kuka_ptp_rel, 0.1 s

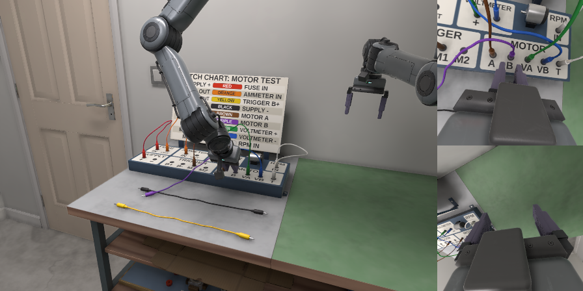R joints -2 4 -31 108 13 -103 18, 369 -79 1122, 0 2 -100, 1 -100 -2, 94. L joints -26 40 -83 85 71 -20 53, 57 273 945, 66 10 -75, 16 -99 0, 22. Torso joints 771. Base. Camera -732 -156 1353, 80 49 -34, 52 -85 1

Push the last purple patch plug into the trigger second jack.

R: PTP_REL {A1 0.13, A2 -0.06, A3 0.02, A4 -0.07, A5 -0.01, A6 -0.02, A7 -0.01}
L: PTP_REL {A1 -1.98, A2 2.69, A3 0.01, A4 2.76, A5 -1.48, A6 0.95, A7 -1.77}
